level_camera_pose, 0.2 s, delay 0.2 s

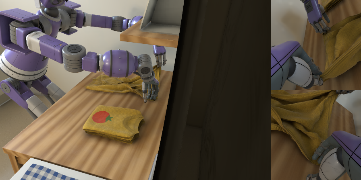R 79 573 943, -3 99 -15, 47 15 87, 33, tips 15 23 124, 21 71 125, 4 71 125, -12 71 121. L 152 495 1191, 18 98 3, -12 0 99, 0, tips 15 -37 126, 21 -52 126, 8 -50 125, -13 -47 122. Base. Camera 592, 2 49 87, 100 -3 0
R520643486497599485547515587033t500500500i500500500m500500500r500500500 L538624548518598503488500599000t500500500i500500500m500500500r500500500 B500500500

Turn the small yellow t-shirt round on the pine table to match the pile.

R520641486498599487547513588033t500500501i500501501 L538624547t505458477i497525488m497511493
